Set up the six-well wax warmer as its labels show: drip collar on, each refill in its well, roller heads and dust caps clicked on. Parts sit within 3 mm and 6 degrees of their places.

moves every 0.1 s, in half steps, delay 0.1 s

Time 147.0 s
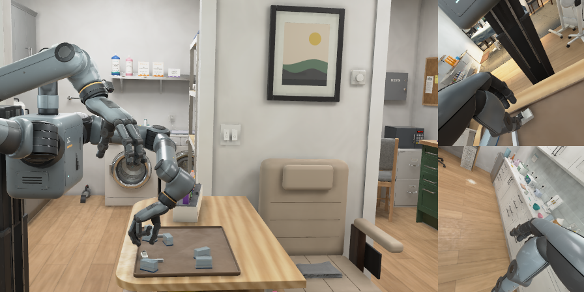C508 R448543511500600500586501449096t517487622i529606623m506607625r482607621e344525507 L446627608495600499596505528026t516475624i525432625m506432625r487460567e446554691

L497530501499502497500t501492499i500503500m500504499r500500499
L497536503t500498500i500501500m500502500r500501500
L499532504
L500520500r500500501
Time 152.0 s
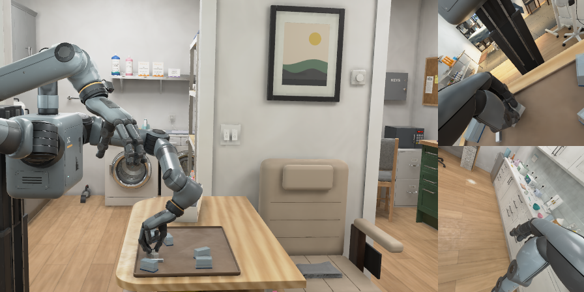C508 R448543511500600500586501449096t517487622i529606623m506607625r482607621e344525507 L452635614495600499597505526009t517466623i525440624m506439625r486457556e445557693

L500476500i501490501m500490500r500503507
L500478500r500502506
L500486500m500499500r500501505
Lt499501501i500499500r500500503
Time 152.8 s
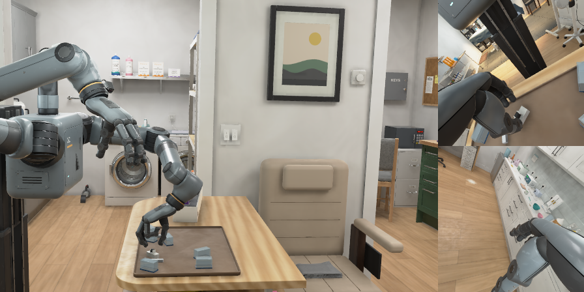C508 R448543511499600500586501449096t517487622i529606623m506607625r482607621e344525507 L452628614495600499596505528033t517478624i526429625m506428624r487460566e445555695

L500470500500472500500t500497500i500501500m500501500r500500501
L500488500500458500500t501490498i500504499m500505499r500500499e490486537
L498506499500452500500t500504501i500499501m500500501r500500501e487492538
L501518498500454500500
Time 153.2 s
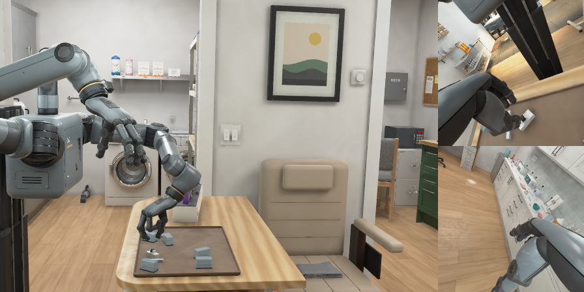C508 R448543511500600500586501449096t517487622i529606623m506607625r482607621e344524507 L451625613496600498584504553020t517469623i525433624m506433624r487460566e443552702

L500528500500466500500
L498532499498480499500m500499500
L500520500498490499500
L500506500
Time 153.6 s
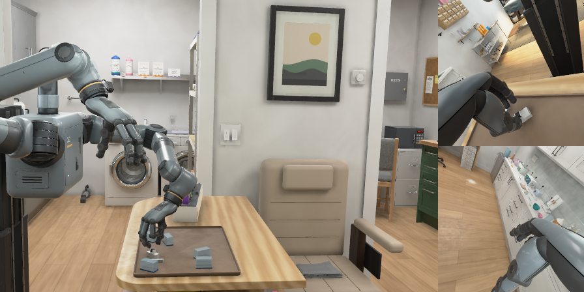C508 R448543511500600500586501449096t517487622i529606623m506607625r482607621e344524507 L451630613496600497573505568028t517475624i526431625m506431625r487460567e441554706

hold
hold
hold
Le494528504
L498500499e480568512
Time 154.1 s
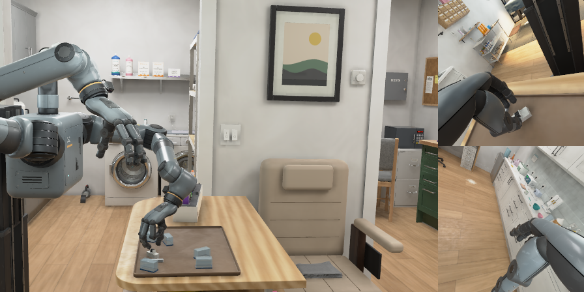C508 R448543511500600500586501449096t517487622i529606623m506607625r482607621e344525507 L451630613497600496573505568028t517475624i526431625m506431625r487460567e440557706

L497502501e473586509
L499502502502502501500e470586501
L499502502e466586493
L498502499e462586487
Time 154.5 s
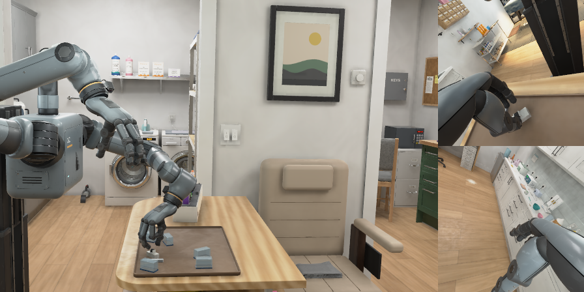C508 R448543511500600500586501449096t517487622i529606623m506607625r482607621e344525507 L451630613496600497574505567028t517475624i526431625m506431625r487460567e433576707

Le459586479
Le456582470
L498502499e453578460
Le453574451
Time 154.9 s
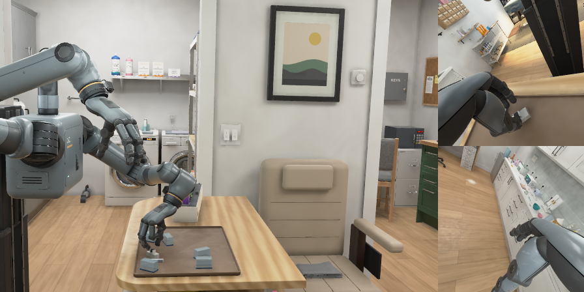C508 R448543511500600500586501449096t517487622i529606623m506607625r482607621e344525507 L452630613496600497573505568028t517475624i526431625m506431625r487460567e424594700

L498500499500502500500e451568444
L498500499e456556442
Le474530464
hold
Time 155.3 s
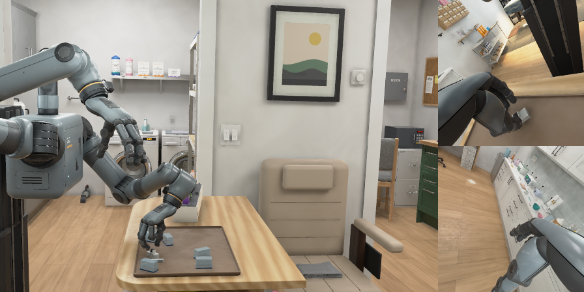C508 R448543511500600500586501449096t517487622i529606623m506607625r482607621e344525507 L452630613496600496573505568028t517475624i526431625m506431625r487460567e415605690

hold
hold
L503514499e507492509
L504528500501502498500e512486520
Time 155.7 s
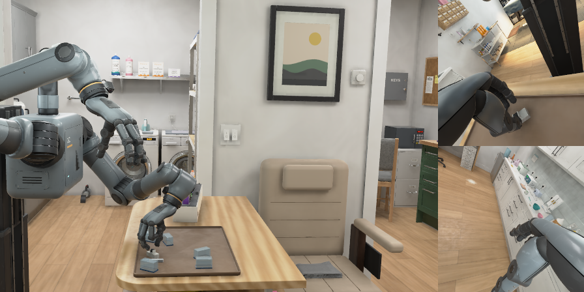C508 R448543511500600500586501449096t517487622i529606623m506607625r482607621e344525507 L452631613496600497573505568028t517475624i526431625m506431625r487460567e416605690

L504532500e515484523
L502528501e513484522
L499516502e507490514
hold
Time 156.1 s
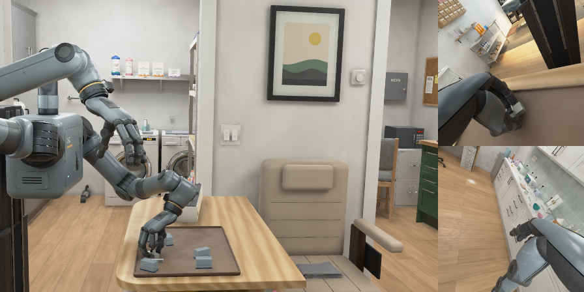C508 R448543511500600500586501449096t517487622i529606623m506607625r482607621e344525507 L452637613497600497574504567028t517475624i526431625m506431625r487460567e418602694

hold
L500502500
Lt500496500i500505500m500503500
Lt500493500i499507500m500505500
L500504500i499507500m500505500
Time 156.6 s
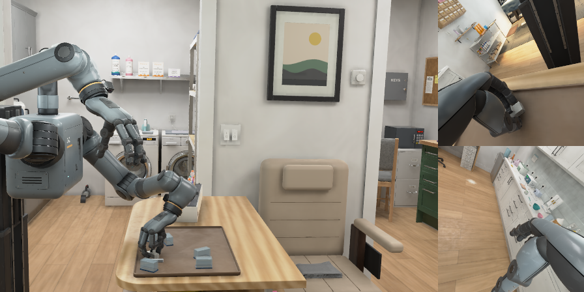C508 R448543511500600500586501449096t517487622i529606623m506607625r482607621e344525507 L452637613497600497574504567026t517475624i525433625m506432625r487460567e418602695

Lt500493499i499507499m500505500
L498502499t500492499i499507499m500505500
Lt500491499i499507500m500505500
L499504497t500497499i500501500m500506500
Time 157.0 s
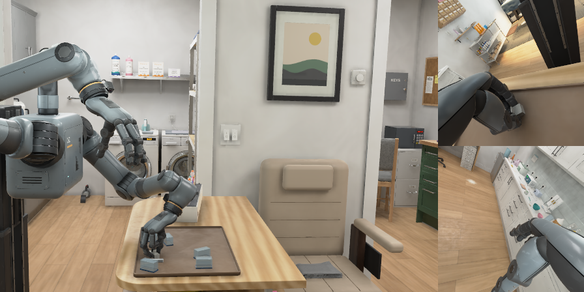C508 R448543511500600500586501449096t517487622i529606623m506607625r482607621e344525507 L452637613498600497574504567016t516472624i525441625m506438625r487460567e418602695

Lt501488497i500505498m500504498r500500499
L500498500t502478493i499509496m500507496r500500497
L500480500t503469489i499513495m500510494
L500454500500498500500t503472489r500500497
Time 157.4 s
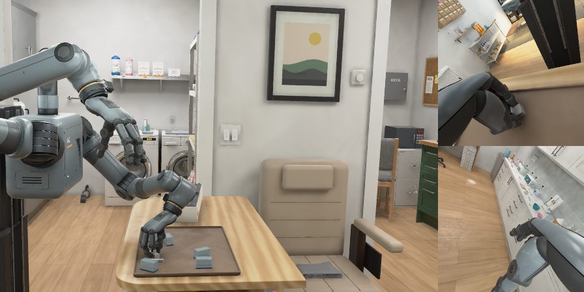C508 R448543511500600500586501449096t517487622i529606623m506607625r482607621e344525507 L452636613497600497574504567013t516470624i525441625m506440625r487460565e418601695

L500422511500494500500t504472489i499515494m500512494r500500497e520474519
L503400525500490500500t504473490r500500497e526460538
L508400555500480500500r500500497e516450569
L510412584499468502500e490456591
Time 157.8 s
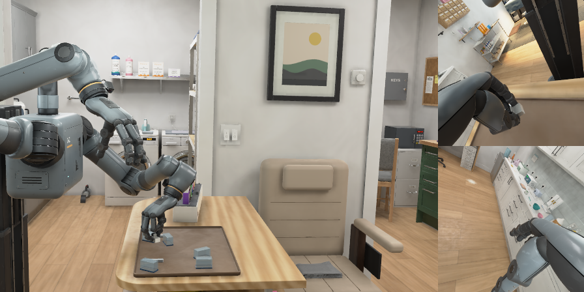C508 R448543510500600500586501449096t517487622i529606623m506607625r482607621e344525507 L453619617498600497570504571012t516469624i525441625m506440624r487460561e422594703

L512432606499460502500r500500497
L513452619500454500500
L514470626500452500500
L514480628499452502500m500512495r500499499
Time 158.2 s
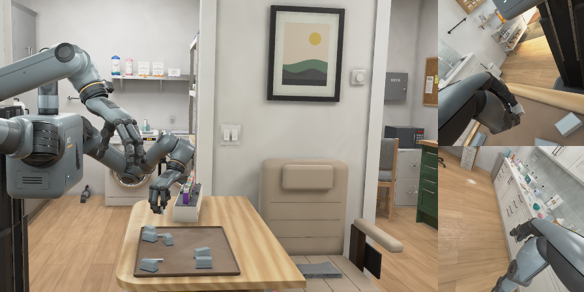C508 R448543511499600500586501449096t517487622i529606623m506607625r482607621e344525507 L456605641499600496544504590012t516469624i525441625m506440624r487460558e410589724

L514484626499452502500
L516484627502452501500e415486552
L516484627502452501500r500499499
L514486626502450501500
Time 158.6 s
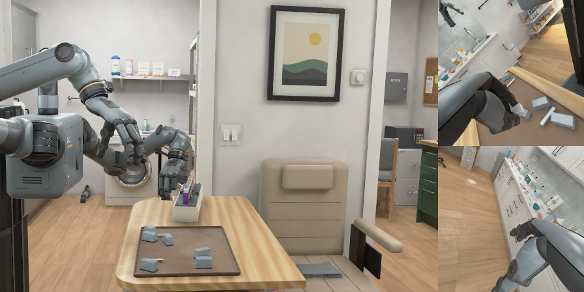C508 R448543511500600500586501449096t517487622i529606623m506607625r482607621e344525507 L459601669500600495508505600012t516469624i525441625m506440625r487459557e390585736

L516486627502450501500
L516484627500452500500
L516484627500452500500
L516486627502450501500
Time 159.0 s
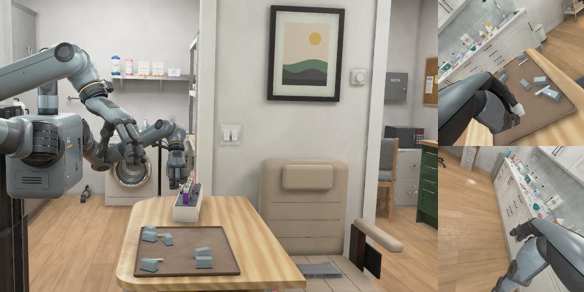C508 R448543511500600500586501449096t517487622i529606623m506607625r482607621e344525507 L462598698502600495471505596012t516469624i525441625m506440625r487458557e376582741

L516486627502452501500
L517484625502452501500
L516484627502450501500
L516484627500450500500e498500499
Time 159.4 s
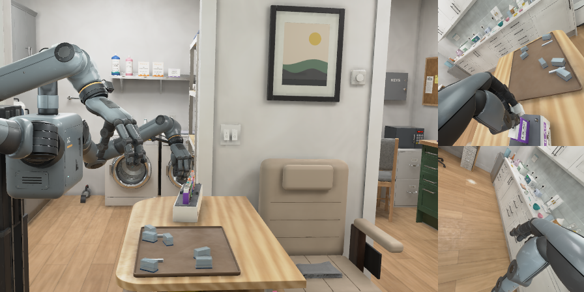C508 R448543511500600500586501449096t517487622i529606623m506607625r482607621e344525507 L466595726503600496438504578012t516469624i525441625m506440625r487458557e371580742

L517486625501452498500e507502498
L517486625503452499500
L518486628502450501500
L518488628502450501500
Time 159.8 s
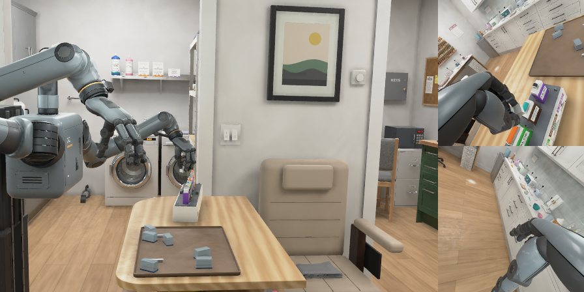C508 R448543511500600500586501449096t517487622i529606623m506607625r482607621e344525507 L469591755504600498413505550012t516469624i525441625m506440625r487458557e373578743

L517500625502450501500
L516514623502452501500t505473490i499516494r500499500
L516538607503458499500
L514558585503466499500
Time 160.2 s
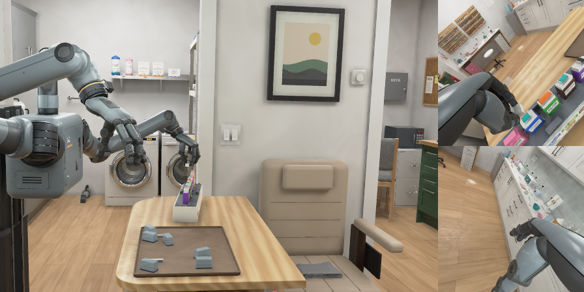C508 R448543511500600500586501449096t517487622i529606623m506607625r482607621e344525507 L473592782504600499401504515012t516470624i525441625m506440624r486458557e377574744

L509562549502480501500
L505550519502492501500
L503530503
hold
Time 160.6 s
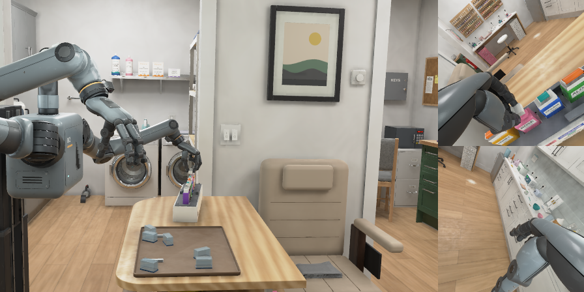C508 R448543511500600500586501449096t517487622i529606623m506607625r482607621e344525507 L474604792504600500400504502012t517470624i525441625m506440624r486457557e379576743

L501502498
hold
hold
hold
L501500498
